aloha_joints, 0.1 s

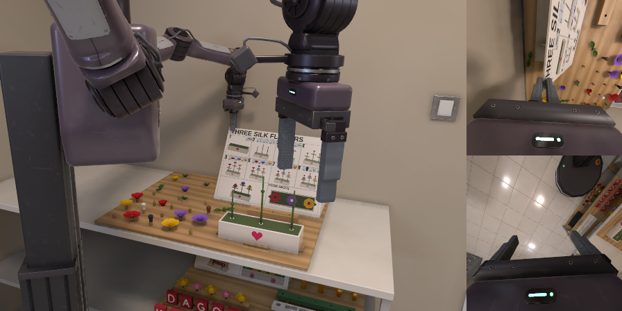R joints 27 137 -18 125 -76 43 111, 289 -437 458, 0 0 -100, 0 100 0, 110. L joints 112 58 -138 47 -76 28 -139, 489 613 279, -1 -1 -100, -59 -80 1, 8. Torso joints 836. Base. Camera 75 -857 622, 26 92 -29, 96 -26 3
[1.952, 1.005, -2.405, 0.818, -1.333, 0.496, -2.422, 0.07, 0.470, 2.398, -0.318, 2.175, -1.331, 0.745, 1.932, 1.00, 0.836, 0.000, 0.000, 0.000]

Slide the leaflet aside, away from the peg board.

[1.909, 0.940, -2.386, 0.774, -1.321, 0.523, -2.388, 0.05, 0.470, 2.398, -0.318, 2.174, -1.332, 0.745, 1.932, 1.00, 0.836, 0.000, 0.000, 0.000]
